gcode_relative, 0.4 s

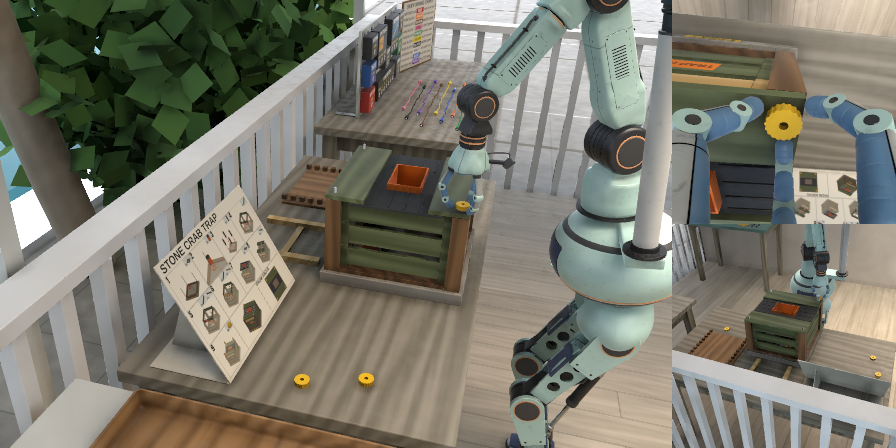R 312 158 276, 0 0 -100, 41 91 0, 43, tips 0 -29 147, 26 15 147, -26 15 147. Base. Camera 248 1580 951, 23 -85 -47, -96 -27 3

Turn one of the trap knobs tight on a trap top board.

G91 G1 X0.0 Y0.0 Z0.0 A0.1 B-0.1 C50.8 S43.0
